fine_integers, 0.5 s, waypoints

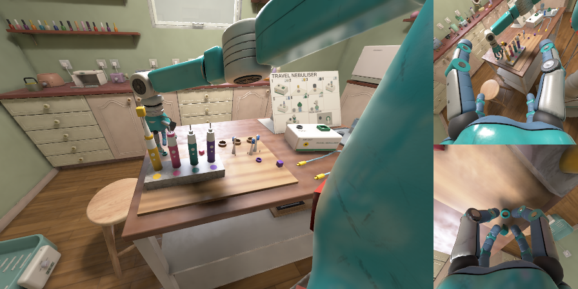R 576 -271 52, -1 0 -100, 68 73 -1, 32, tips 0 -23 123, 22 0 123, 0 22 123, -23 0 123. L 398 173 420, 14 -91 -40, -86 -31 40, 126, tips 0 73 123, 73 0 123, 0 -73 123, -73 0 123. Base. Head -49 33. Camera 135 -67 349, 55 -63 -55, -75 -66 0
57641,-27128,5228,-11458,-29093,29,3192,0,-2292,12296,2224,0,12291,0,2240,12323,-2265,0,12333,39832,17309,41977,18382,-9669,8143,12610,0,7273,12311,7281,0,12307,0,-7281,12307,-7281,0,12307,0,0,0,-8538,5770

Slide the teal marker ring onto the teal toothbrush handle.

57877,-27143,2723,-11439,-29177,81,3179,0,-2297,12293,2236,0,12287,0,2251,12319,-2277,0,12329,39821,17292,41979,18377,-9675,8151,12610,0,7274,12311,7282,0,12307,0,-7282,12307,-7282,0,12307,2,1,-4,-8510,5759
